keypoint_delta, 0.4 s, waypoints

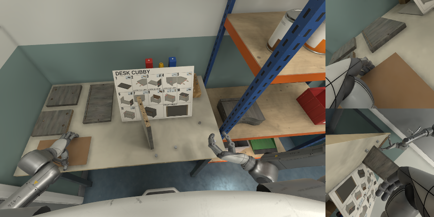R 262 664 290, -25 -5 97, -97 2 -24, 45, tips 14 20 134, 25 82 136, 6 81 135, -11 82 131. L -476 790 255, 0 100 -1, 9 -1 -100, 104, tips 6 37 116, 25 -137 117, 7 -138 117, -11 -138 113. Base. Head -5 56. Camera 1589, 0 83 56, 100 0 0

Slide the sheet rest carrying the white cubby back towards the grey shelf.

R500500500495500499504500501t500500500i500500500m500500500r500500501 L500501500t500500501i500509507m500511509r500508507 B500500500
